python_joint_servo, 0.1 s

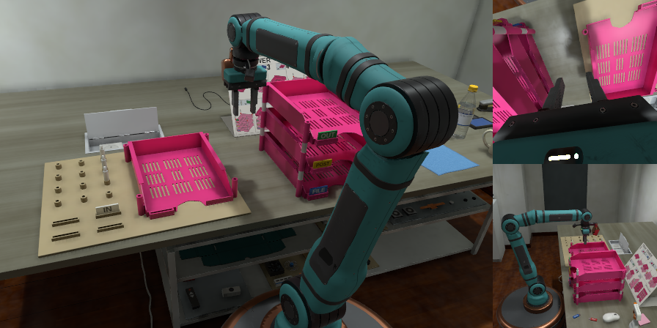R joints -1 -18 111 -1 87 7, 471 2 257, -1 -1 -100, 12 99 -1, 42. Camera -483 514 734, 75 -41 -52, -46 -89 4
arm.servo_j([-0.011, -0.312, 1.943, -0.012, 1.517, 0.131])
arm.gripper.move(0.042)

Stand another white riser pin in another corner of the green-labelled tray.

arm.servo_j([-0.160, -0.254, 1.940, -0.001, 1.458, 0.280])
